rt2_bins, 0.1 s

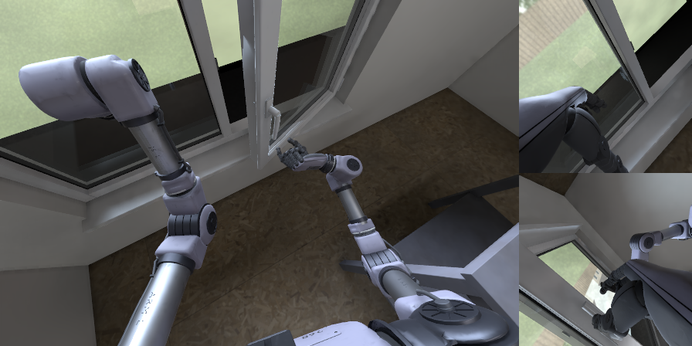R 520 -196 909, 89 41 18, -42 91 0, 22, tips 15 21 124, 23 71 126, 5 43 74, -11 40 66, -27 37 60. L 600 167 1042, 0 0 -100, -100 0 0, 96, tips 15 12 123, 26 -105 124, 5 -106 125, -16 -106 122, -40 -102 103. Base. Camera 218 -17 1412, 41 -12 -91, -27 -96 0

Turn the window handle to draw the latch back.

0 129 129 128 128 128 128 197 128 128 128 128 128 128 128 128 128 128 128 128 128 128 128 128 128 128 128 128 128 0 128 128 128 128 128 128 128 128 128 128 128 128 128 128 128 128 128 128
